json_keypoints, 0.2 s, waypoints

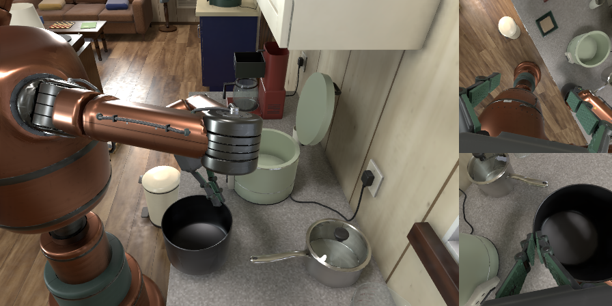R 304 -435 163, 5 -52 -85, -100 -9 -1, 6. L 430 -38 626, 0 0 -100, 0 -100 0, 138. Camera -162 -891 847, 59 52 -62, 67 -74 2
{"right": {"points": [297.5, -372.3, 265.4, 316.5, -433.9, 163.3, 290.9, -436.2, 163.2]}, "left": {"points": [430.4, -38.3, 746.4, 430.4, -117.3, 626.4, 430.3, 40.7, 626.4]}}

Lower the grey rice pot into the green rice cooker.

{"right": {"points": [298.4, -372.3, 303.1, 314.1, -434.4, 201.2, 294.1, -436.2, 201.2]}, "left": {"points": [430.3, -38.0, 746.4, 430.4, -117.1, 626.4, 430.2, 40.9, 626.3]}}
